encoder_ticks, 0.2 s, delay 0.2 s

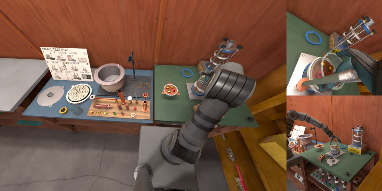R joints 21 23 -13 100 13 21 -10, 507 -263 130, 0 1 -100, 85 -53 0, 81, tips 13 -13 101, 18 92 103, 3 91 105. Torso joints 508. Base. Camera 10 162 667, 54 3 -84, 6 -100 0
2292,2313,1905,3183,2197,2288,1936,81,13,-13,101,18,92,103,3,91,105,508,0,0,2048

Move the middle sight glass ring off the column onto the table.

2281,2292,1893,3175,2184,2315,1948,78,12,-7,103,17,81,106,4,84,106,508,0,0,2048
